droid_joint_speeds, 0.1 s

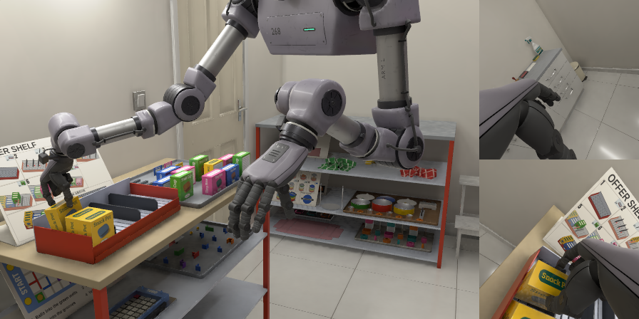R joints 33 6 48 -20 -75 64, 565 -399 139, -20 14 -97, 41 -89 -22, 24, tips 15 19 124, 23 72 125, 5 45 63, -12 43 56, -28 40 51. L joints -13 3 133 2 -82 2, 380 280 268, 0 0 -100, -100 0 0, 96, tips 15 12 123, 26 -105 124, 5 -106 125, -16 -106 122, -40 -102 103. Torso joints 737. Base. Camera 811 858 558, -54 -81 -25, -83 56 -1

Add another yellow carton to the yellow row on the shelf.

[-0.15, 0.01, 0.02, 0.06, 0.24, 0.08, 0.91, -0.001, -0.039, 0.009, 0.005, 0.034, 0.019, 0.000, 0.000, 0.000, 0.000, 0.000, 0.000, 0.000, 0.000, 0.000, 0.00, -0.01, 0.00, -0.01, 0.00, -0.01, 0.00, 0.000, 0.000, 0.000, 0.000, 0.000, 0.000, 0.000, 0.000, 0.000, 0.000, 0.000, 0.000, 0.000, 0.000, 0.000, 0.001, 0.000, 0.000, 0.00]
